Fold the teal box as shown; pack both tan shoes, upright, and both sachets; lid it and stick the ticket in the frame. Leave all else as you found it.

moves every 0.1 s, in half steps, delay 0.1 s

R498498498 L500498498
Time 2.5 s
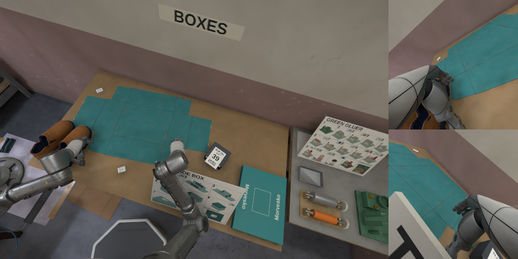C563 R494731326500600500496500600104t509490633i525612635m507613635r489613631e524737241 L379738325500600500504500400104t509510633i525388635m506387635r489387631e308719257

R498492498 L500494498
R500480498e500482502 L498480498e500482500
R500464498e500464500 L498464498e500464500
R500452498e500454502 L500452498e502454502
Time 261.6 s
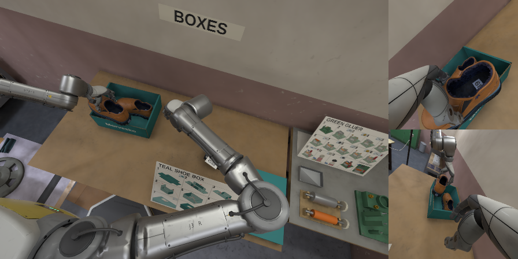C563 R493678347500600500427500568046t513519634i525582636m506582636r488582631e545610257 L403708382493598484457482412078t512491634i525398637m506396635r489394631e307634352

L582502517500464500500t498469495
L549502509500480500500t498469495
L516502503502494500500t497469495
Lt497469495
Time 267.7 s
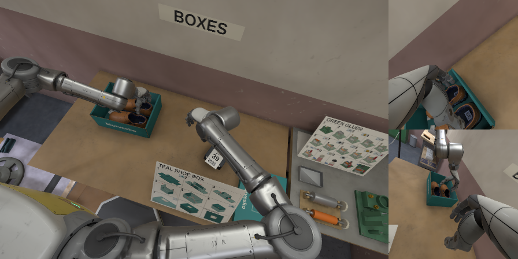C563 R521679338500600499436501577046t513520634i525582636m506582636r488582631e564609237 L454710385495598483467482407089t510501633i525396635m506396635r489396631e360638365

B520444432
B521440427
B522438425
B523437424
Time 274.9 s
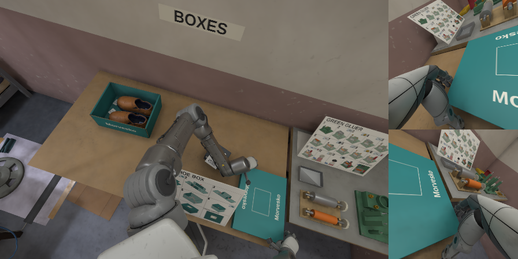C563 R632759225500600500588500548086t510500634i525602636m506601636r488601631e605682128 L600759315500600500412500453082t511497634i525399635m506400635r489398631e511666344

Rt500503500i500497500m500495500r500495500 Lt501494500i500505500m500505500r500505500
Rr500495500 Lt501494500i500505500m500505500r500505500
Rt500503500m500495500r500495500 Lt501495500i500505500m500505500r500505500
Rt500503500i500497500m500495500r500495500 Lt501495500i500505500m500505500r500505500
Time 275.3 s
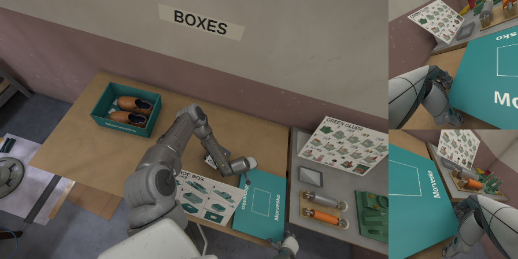C563 R632759225500600500588500548078t511503634i525598636m506596636r489595631e605682128 L600759315500600500412500453069t512491634i525405635m506406635r489404631e511666344

Rm500495500r500495500 Lt501495500i500505500m500505500r500505500
Rt500503500m500495500r500495500 Lt501495500i500505500m500505500r500505500
Ri500497500m500495500r500495500 Lt500501500i500499500m500505500r500505500
Rt500503500m500495500r500495500 Li500499500m500505500r500505500
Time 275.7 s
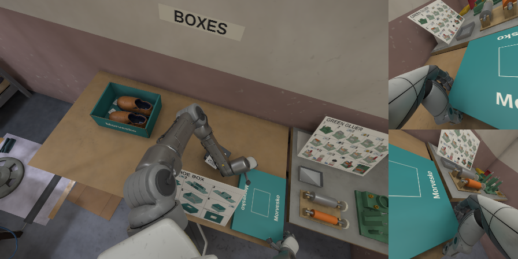C563 R632759225500600500588500548072t511505634i524596636m506590636r489590631e605682128 L600759315500600500412500453060t513487634i525409635m506411635r489409631e511666344

Rt501503500m500494500r500495500 Lm500505500r500505500
Ri500497500m500494500r500495500 Lm500505500r500505500
Rt501503500m500494500r500495500 Lm500505500r500505500
Rt501504500m500494500r500495500 Lm500505500r500505500
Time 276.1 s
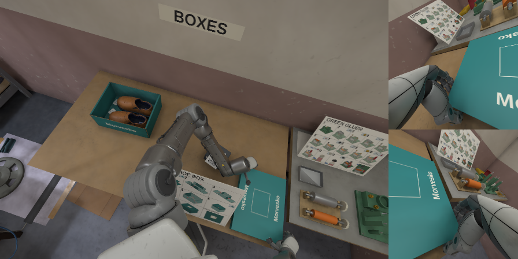C563 R632759225500600500588500548064t512508634i524594636m506583636r489584631e605682128 L600759315500600500412500453059t512489634i525408635m506417635r489415631e511666344

Ri500502500m500494500r500495500 Lm500504500r500505500
Rt500499500m500494500r500495500 Lm500504500r500505500
Rm500494500r500495500 Lm500504500r500505500
Ri500502500m500494500r500495500 Lm500504500r500505500
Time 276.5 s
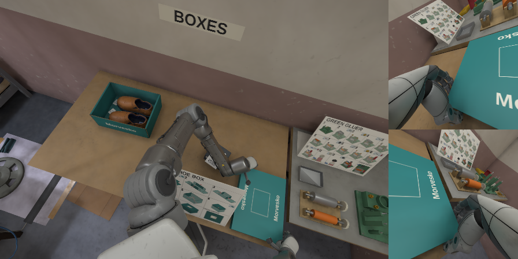C563 R632759225500600500588500548058t512511634i524594636m506576636r489578631e605682128 L600759315500600500412500453057t512489634i525408635m506423635r489422631e511666344

Rm500494500r500495500 Lm500504500r500505500
Rm500494500r500495500 Lm500504500r500505500
Rt500504500m500499499r500506500 Lm500504500r500505500
Rt501510500i500497500m500499499 Lm500505500r500505500
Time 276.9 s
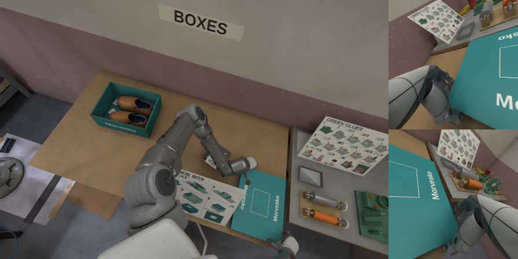C563 R632759225500600500588500548059t512508634i524596636m506570636r489571631e605682128 L600759315500600500412500453055t512489634i525408635m506427635r489428631e511666344

Rt501516499i500493500m500498498 Lt501493500i500503500m500500499r500494500
Rt501515499m500496498 Lt501486500i500506500m500501499
Rt500514498i500492499m500490497r500499500 Lt501481499i500508500m500502499
Rt500514498i500492499m500488497r500495500 Lt501485499m500505499
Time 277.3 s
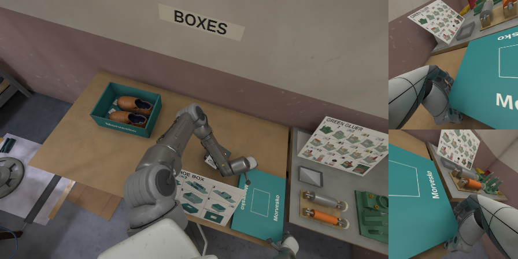C563 R632759225500600500588500548051t513515634i524591636m506571636r489579631e605682127 L600759315500600500412500453051t513485634i525409635m506427635r489425632e510666344

Rt500514498m500488497 Lt500486498i500511499m500508498r500501500
Rt500515499i500494500m500490498r500494500 Lt500487498m500509497r500503500
Rt500515498 Lt500486498
Rt500516498 Lt500486498m500507498
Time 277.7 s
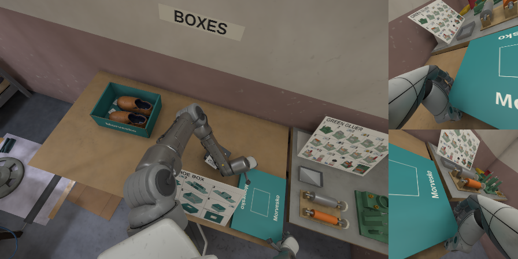C563 R632759225500600500588500548045t513516634i524586635m506567636r489574631e605682127 L600759316500600500412500452047t513484634i525411635m506429635r489425632e510666344

R496498501t500516498m500491497 Lt500485498
Rt499516498 Lt500485498
Rt499515498 Lt500485498
Rt499516498 Lt500486498
Rt499516498 Lt500486498
Rt499516498 Lt499485498
R498496502t499516498 L501496494t499485498
R498484502t498515498 L501484494t499486498
R497468504t498516498 L501470494t499486498
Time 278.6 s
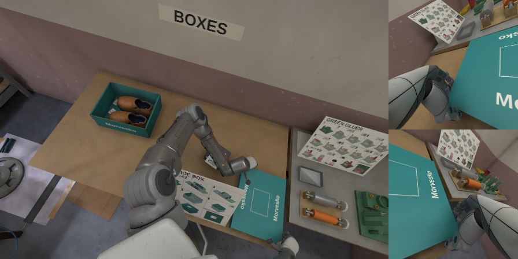C563 R632758224500600500588500548044t513516634i524586635m506566636r489571631e605682127 L600758316500600500412500452046t513483634i525412635m506430635r489426631e510666344

R499452504t498516498 L501454496t499486498
R503442505t498516498 L503442496t499485498e507464516
R507434505t498516498 L507432497500500500500t499485498e513456517
R507432507t498516498 L509432498500498500500t499486498e514458515
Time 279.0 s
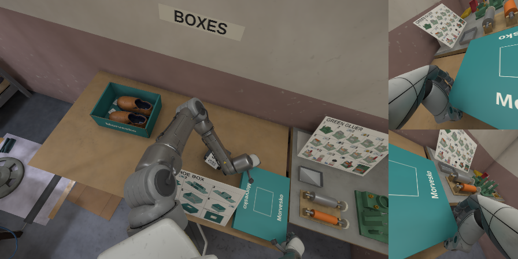C563 R633748225500600500588500548043t513517634i524585635m506565636r489571631e607678126 L601748316500600500412500452045t513483634i525412635m506430635r489426631e510661347

R502454509t497514497 L505456493t498489498m500506498
Rt497514497 L502482490t497490498
R495494507t497514498i501499500 Lt497490498
Rt496514498 Lt497490498
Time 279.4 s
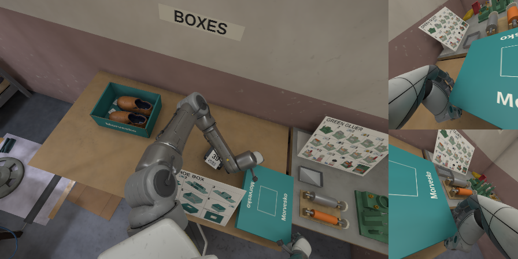C563 R635741225500600499588500548040t513518634i524584635m506564636r489571631e611673125 L602741317500600500413500451040t514479634i524414635m506431635r489426631e511655350

R495492507t496514498 L502492490t497490498
R501466508t496514498e517482507 L506466491t496490498
R504438509502498500500t496514498e526466505 L507438493t496490498
R508424510t496514498e526460505 L510426492t496490498
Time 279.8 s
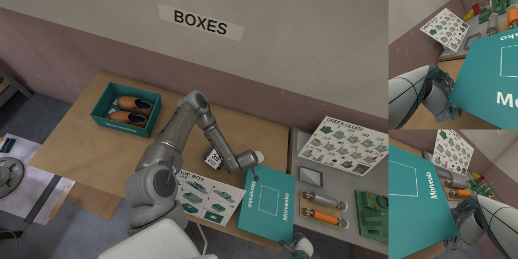C563 R636734225500600500587500548040t513518634i525584635m506564636r489571631e613669124 L602734317500600500413500451040t514479634i524414635m506431635r489426631e511651351

R510422510500498500500t495514498e526458505 L510424490498498500500t496490498
R520422512500492500500t495514498e530452505 L504424487498492500500t496490498
R530424514502486500500t495514497e530446503 L497424481500488500500t495490498
R538424515502484502500t495514497m500495498e528440501 L494424477500486500500t495490498
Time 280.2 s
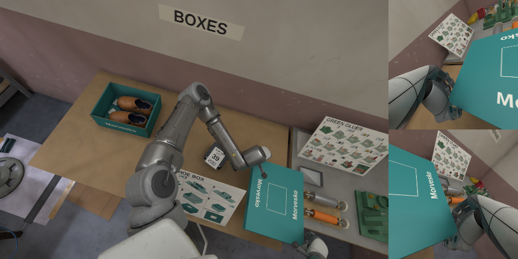C563 R640720226501600499585500552040t513518634i525584635m506563636r489571631e617662124 L603720317500600500415500447040t514480634i524414635m506431635r489426631e512644353

R540424513502484502500t495514497e526440505 L495426473498484500500t495490498
R540424515502482500500t495514498e524438502 L495426473498484500500t495490498
R540424515502482500500t494514498 L497426473500484500500t494490498
R542424516502482500500t494514498 L500426469500484500500t494490498i501506500
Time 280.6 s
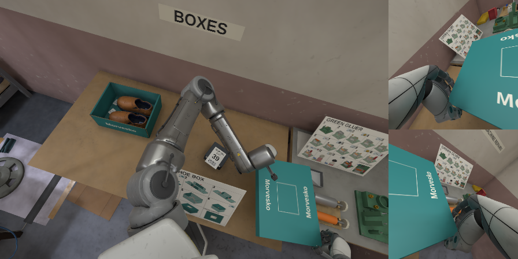C563 R650705228501600499578500563040t513518634i525584635m506564636r489571631e622648123 L602705313501600500422500437040t514480634i524414635m506431635r489426632e514637354

R544428516502482500500t494514497 L502428468500482502500t494490498
R554434514502482500500t494514497 L511436463500482502500t494490498e552472483
R563444512502482500500t494514497 L522446457500482500500t494490498e561478477
R570458507502482500500t493514498 L533458455500484500500t493490498e569490468
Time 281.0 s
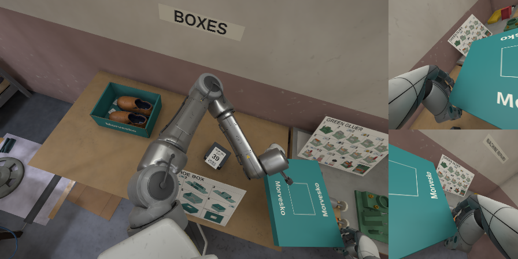C563 R663691230501600499569500573040t513518634i525584635m506564636r489571631e626636124 L603691307500600500432500427040t514480634i525414635m506431635r489426631e521631352

R572468505502482500500t493514498 L541470455500484500500t493490498e572496462
R574474505502484500500t493514498 L545476453500484500500t493490498
R566478504502486500500t493514497 L541478455500486500500t493490498
R538484505502490500500t493514497 L526486468498492498500t493490498
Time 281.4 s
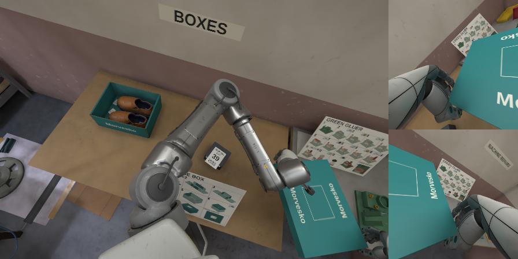C563 R680685230500600499559500581040t513518634i525584635m506564636r489571631e628628127 L611685299499600500442500419040t514480634i525414635m506431635r489426632e535629346

Rt493514497 Lt493490498
R490494508500500498500t493514497 Lt493490498
R486496510t493514498 Lt493490498
Rt493514498 L501496494t493490498
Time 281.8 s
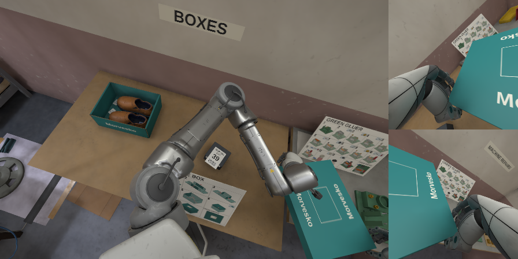C563 R684684229501600500556500583040t513518634i525584635m506564636r489571631e629627129 L613684297500600500444500417040t514480634i525414635m506431635r489426632e539630343

Rt493514498 Lt493490498
Rt493514497 Lt493490498 B500502504
Rt493514497 Lt493490498 B499506512
Rt493514497 Lt493490498 B498512521
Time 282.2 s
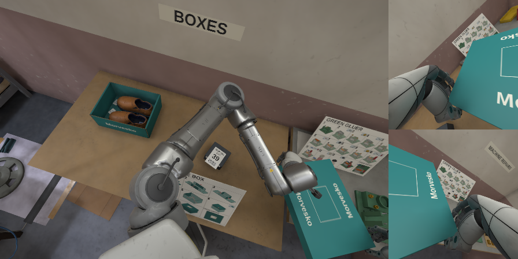C563 R684684231501600500556500583040t513518634i525584635m506564636r489571631e629627130 L612684298500600500445500417040t514480634i525414635m506431635r489426632e538630343

Rt493514498 Lt493490498 B497517529
Rt493514498 Lt493490498m501505499 B496521537
Rt493514498 Lt493490498 B495524544
Rt493514497m501495498 Lt493490498 B494528551
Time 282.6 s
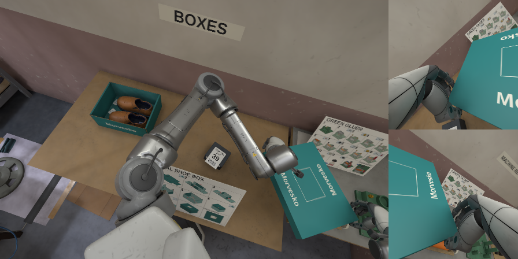C563 R674684257501600500547500588040t513518634i525584635m506563636r489571631e631627148 L597684316500600500453500412041t514480634i525414635m506431635r489426631e521630352

Rt493514497 Lt493490498m500505498 B493532558
Rt493514497 Lt493490498 B493535564
Rt493514497 Lt493490498 B492538570
Rt493514498 Lt493490498 B491540573
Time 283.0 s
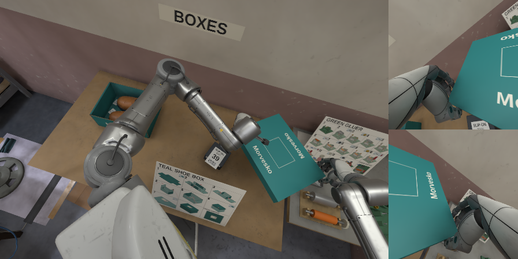C563 R652684300501600500530500595040t513518634i525584635m507563636r489571631e629627183 L565684344500600500470500405040t514480634i525415635m506431635r489426631e486630366

R485496505t493514498 Lt493490498 B490542576
Rt493514498i501499500 Lt493490498 B490543579
Rt493514497 Lt493490498 B490544581
Rt493514497 Lt493490498 B490544582
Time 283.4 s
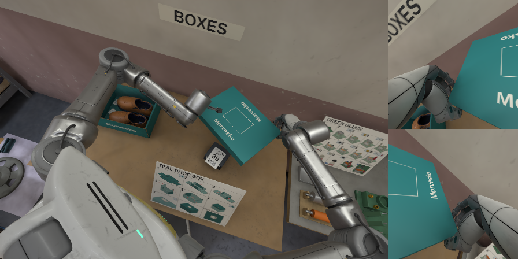C563 R611684349501600500507500600040t513517634i525584635m507563636r489571631e616627229 L515684372500600500494500400041t514480634i525415635m506431635r489426631e435630373

Rt493514497 Lt493490498 B490544581
Rt493514497 Lt493490498 B490544580
Rt493514497 Lt493490498 B490543578
Rt493514498 Lt493490498 B490541575
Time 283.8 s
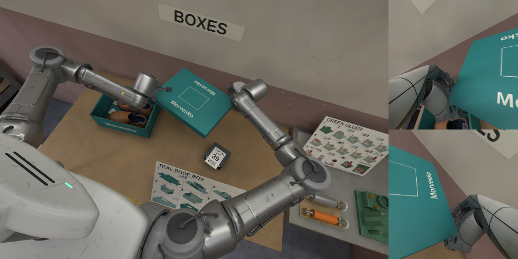C563 R557684389501600500482500598040t513517634i525584635m507563636r489571631e592627274 L459684387500600500518500402041t514480634i525415635m506431635r489426631e381630369

Rt493514498 Lt493490498 B491538570
Rt493514498 Lt493490498i501505500 B492536566
Rt493514497 Lt493490498 B493533560
Rt493514497 Lt493490498 B494530554
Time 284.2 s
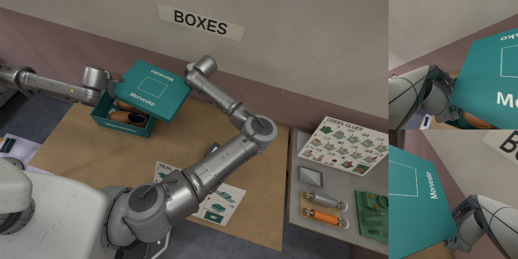C563 R504684411501600500462500592040t513517634i525584635m507563636r489571631e562627307 L409684388500600500539500408041t514480634i525414636m506431635r489426631e335630354

Rt493514497 Lt493490498 B495526548
Rt493514498 Lt493490498 B496522540
Rt493514498 Lt493490498 B496518533
Rt493514498 Lt493490498 B497514525
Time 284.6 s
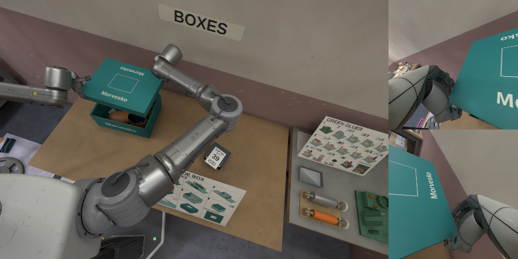C563 R468684419501600500450500586040t513517634i525584635m507563636r489571631e538627325 L377684383500600500551500414041t514480634i525414636m506431635r489426632e307630338

Rt493514497 Lt493490498 B500511516
Rt493514497 Lt493490498 B501506508
Rt493514497 Lt493490498
Rt493514497 Lt493490498
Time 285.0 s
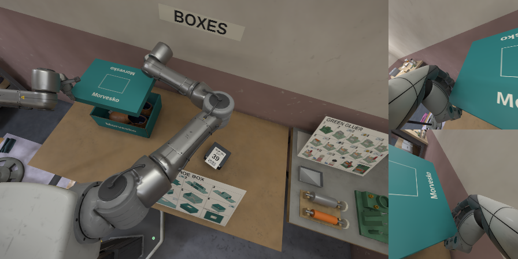C563 R459683419501600501446500584040t513517634i525584635m507563636r489571631e528627332 L369683380500600500554500416041t514480634i525414636m506431635r489426631e297630330

Rt493514498 Lt493490498
Rt493514498 Lt493490498
Rt493514498 Lt493490498
Rt493514497 Lt493490498
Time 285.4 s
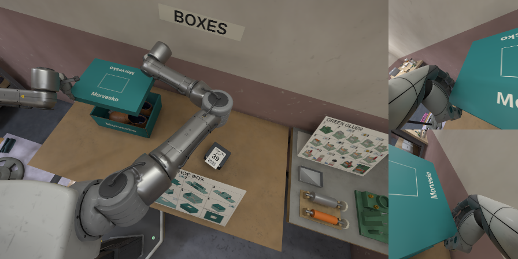C563 R459683420501600501446500584040t513517634i525584635m507563636r489571631e527627333 L369684381500600500555500416041t514480634i525414636m506431635r489426632e296630330

Rt493514497 Lt493490498
Rt493514497 Lt493490498
Rt493514498 Lt493490498
R490506500t493514498 L507504505t493490498
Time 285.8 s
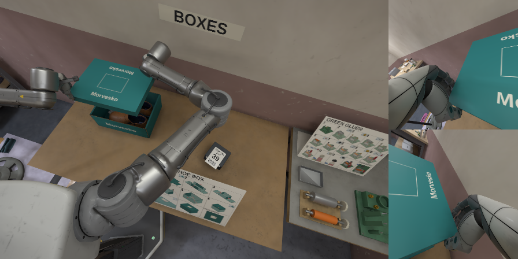C563 R458683420501600501446500584040t513518634i525584635m507563636r489571631e526627333 L368684381500600500554500416041t514480634i525414636m506431635r489426632e296630330

R487528502t493514498 L507528505t493490498
R485556503502498502500t493514497 L507560507502500500500t493490498m500504498
R485574505t493514497 L506576509504500499500t493490498
R487578506502500500500t493514497 L506578511t493490498e527542507
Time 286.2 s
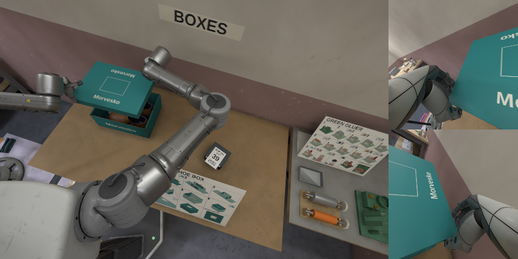C563 R458691421500600502446499584040t513517634i525584636m507563636r489571631e526631333 L369692381499600501555501416041t514480634i525414636m506431635r489426632e297634330

R487578504504500501500t493514497 L508580510504500499500t493490498e529542507
R487578504504498501500t493514498 L509580508t493490498e530546505
R487576504504498503500t493514498 L509578508504502499500t493490498e530548503
R485574503t493514498 L506576509505502497500t493490498e530544503
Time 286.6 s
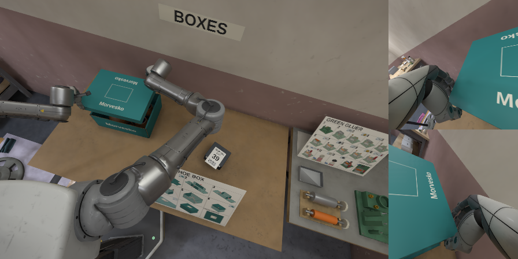C563 R459707422501600504445497584040t513517634i525584636m507563636r489571631e524640333 L369709383499600503555503417041t514480634i525414636m506431635r489426632e299643329

R486554501502498500500t493514497 L507554507t493490498
Rt493514497 Lt493490498
Rt493514497 Lt493490498
R487504496500500502500t493514497 Lt493490498
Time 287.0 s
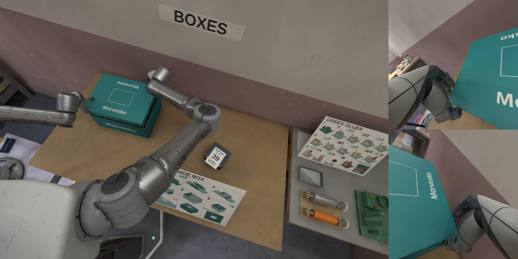C563 R458715423501600505445496583040t513517634i525584636m507563636r489571631e522647332 L369718383500600504555504417041t514480634i525414636m506431635r489426632e300649328

R486506497t493514498 Lt493490498
R499530508492498509500t493514498 L522496514495500505500t493490498
R514558521483498515500t493514498 L540488524485500514500t493490498
R513558519485498514500t493514497 L539496521486500512500t493490498
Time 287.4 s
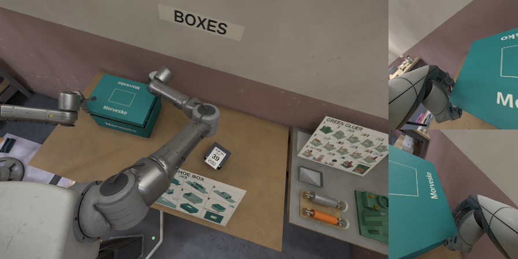C563 R460719424497600501445497583040t513517634i525584636m507563636r489571631e521647333 L371717384496600501556503417041t514480634i525414636m506431635r489426631e302649329

R499538508t493514497 L522512512t493490498
R486524497500500502500t493514497m500496498 L508522503t493490498
R481518494t493514498 L502520500t493490498
R474512495t493514498 L498512502t493490498
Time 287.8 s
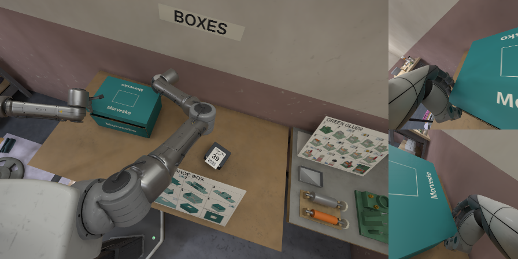C563 R462727426493600497444499583040t513517633i525584636m507563635r489571631e518649335 L374719385492600496556501417041t514480634i525414636m506431635r489426632e309649332

R467508500t493514498 L488508508t493490498
R467506504498500500500t493514498 L488512512501500496500t493490498e506496503
R473506503499500496500t493514498 L494518509499500494500t493490498
R480504500499498494500t493515498 L501520506499502492500t493490498
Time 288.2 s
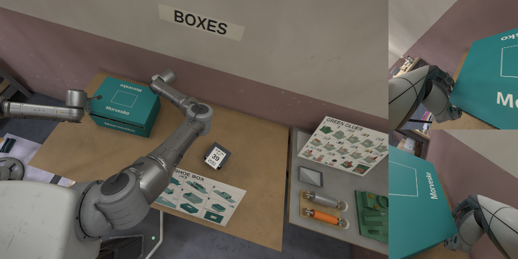C563 R460728427494600497445499584040t513517634i525584636m507563635r489571631e515650335 L371721386493600496556501417041t514480634i525414636m506431635r489426632e307650332

R480504498499498496500t493515498 L504520503499500492500t493490498i501505499
R481502494t493514497 L504514499t493490498
R482502489498500500500t493515497 L505506495t493490498
R482502485t493514497 L505502493500502498500t493490498
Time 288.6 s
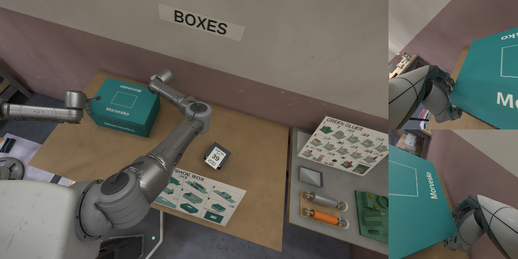C563 R459728426498600496445502583040t513517634i525584636m507564635r489571631e514650336 L370724385497600495557498418041t514480634i525414635m506431635r489426631e306651330

R482502485t493514498 L503502492t493490498
R484502489502498502500t493514498 L505508495505502497500t493490498
R483504493506498501500t493514498e519502485 L507514497507502497500t493490498
R483504493508500499500t493514497e519504485 L506518499509500498500t493490498
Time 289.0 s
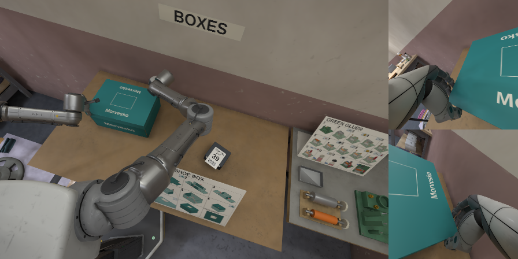C563 R459728424498600498444501583040t513517634i525584636m507564635r489571631e516650335 L370725383497600497556499417041t514479634i525414635m506431635r489426632e305652329

R483502493508500499500t493514497 L506520499509500496500t493490498
R483502493508500499500t493514497 L506520499509502496500t493490498
R483502495508500499500t493514498 L506520501509502496500t493490498
Rt493514498 L506514503507502497500t493490498
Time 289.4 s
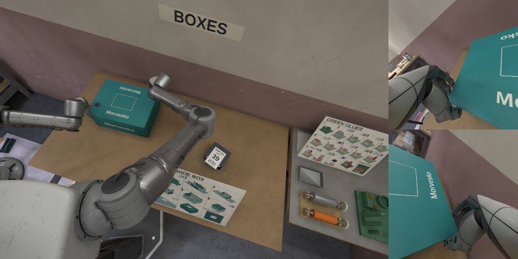C563 R459728424500600505445496583040t513517634i525584636m507564635r489571631e518652333 L370729383499600503556503417041t514479634i525414635m506431635r489426632e304656327

R484504497502498502500t493514498 Lt493490498
Rt493514497 Lt493490498
Rt493514497 Lt493490498
Rt493514497 Lt493490498
R484510497t493514498 L508508503t493490498
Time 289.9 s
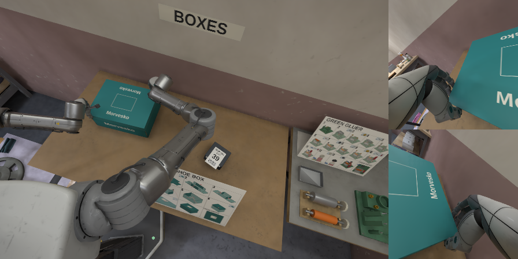C563 R459728424500600506444495583040t513518634i525584636m507564635r489571631e519653332 L370730383499600505556505417041t514479634i525414635m506431635r489426632e304657326

R484518497t493514498 L508516503t493490498
R484522497t493514498 L507520505t493490498
R484522497t493514498m500496499 L507520505t493490498e521506508
R484520497t493514498 L508518503t493490498e521504510
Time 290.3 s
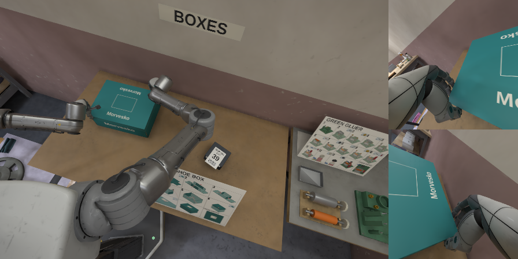C563 R459730424500600506444495583040t513517634i525584636m507564635r489571631e518654332 L370733383499600505556505417041t514479634i525414635m506431635r489426631e304659326

R484520497t493514497 L508520503t500489499i499506500m500504499
R484520497t493514497 L508522503500500498500t500489498
R484518497t493514498m500495498 L508522503t500489498
Rt501515498i499497499 Lt500489498
